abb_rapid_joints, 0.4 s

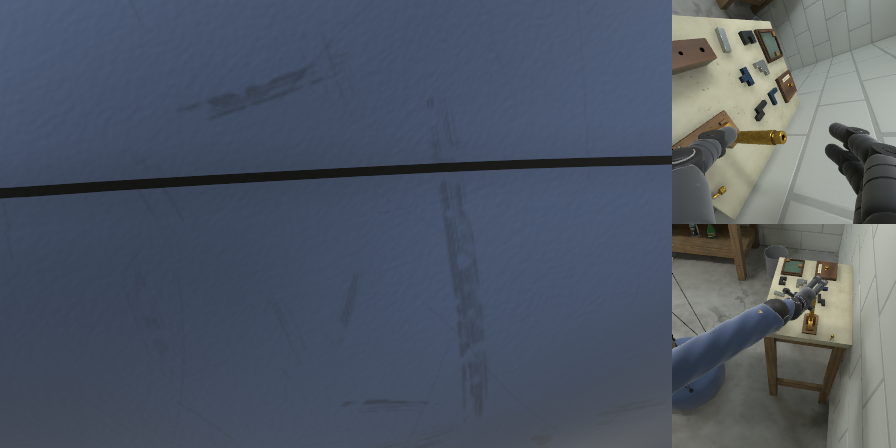R joints 85 52 -97 106 -22 10 96, 851 -64 214, 32 81 -49, 47 32 83, 119, tips 0 -74 177, 15 68 178, -15 67 178. Torso joints 679. Camera 187 -532 509, 74 54 -40, 56 -83 -7
MoveAbsJ [85.2,52.4,-96.5,105.7,-22.3,10.2,95.7], vmax, fine, tool0;
g_MoveTo 119.0;
Set_thumb [0.0,-73.6,176.8];
Set_index [15.2,68.4,178.0];
Set_middle [-15.2,67.4,177.9];
Set_torso [679.3];

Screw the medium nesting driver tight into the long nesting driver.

MoveAbsJ [99.9,44.7,-106.1,103.4,-38.5,10.3,64.4], vmax, fine, tool0;
g_MoveTo 88.3;
Set_thumb [0.0,-60.9,176.8];
Set_index [15.2,48.7,178.0];
Set_middle [-15.2,46.9,176.3];
